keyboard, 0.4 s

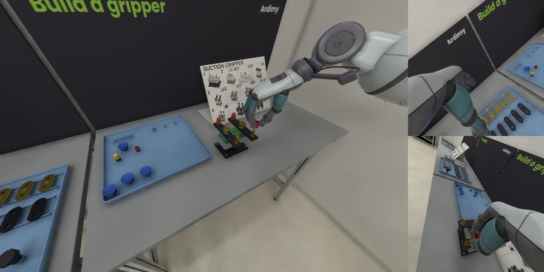R 187 275 384, -4 100 1, -99 -4 15, 7, tips 21 44 153, 33 73 155, 9 70 154. L -619 87 113, 0 100 0, 26 0 -97, 119, tips 21 14 152, 30 -130 154, 6 -130 154. Base. Head -15 42. Camera 444, 0 67 75, 100 0 0

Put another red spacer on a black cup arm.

R> f2 x7
